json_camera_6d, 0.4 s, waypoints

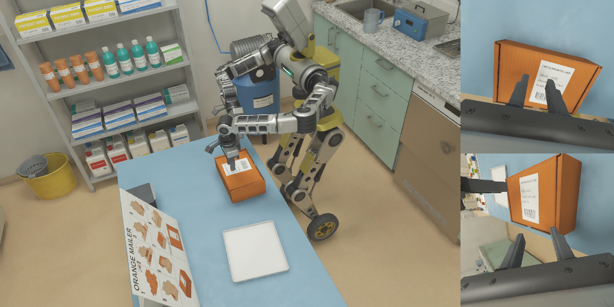R 40 -72 1626, 20 97 -13, -31 19 93, 44. L 4 46 1509, 10 73 68, -33 -62 71, 30. Base. Camera 1165, -11 -74 -66
{"right": {"position": [0.040, -0.072, 1.626], "rotation": [-0.929, 0.149, -0.338, -0.309, 0.186, 0.933], "gripper": 0.044}, "left": {"position": [0.004, 0.046, 1.509], "rotation": [-0.939, 0.297, -0.173, -0.327, -0.619, 0.714], "gripper": 0.030}, "base": [0.000, 0.000, 0.000]}

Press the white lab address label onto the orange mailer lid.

{"right": {"position": [0.037, -0.120, 1.643], "rotation": [-0.930, 0.154, -0.332, -0.331, 0.039, 0.943], "gripper": 0.044}, "left": {"position": [0.049, 0.079, 1.417], "rotation": [-0.930, 0.314, -0.191, -0.356, -0.641, 0.680], "gripper": 0.030}, "base": [0.000, 0.000, 0.000]}
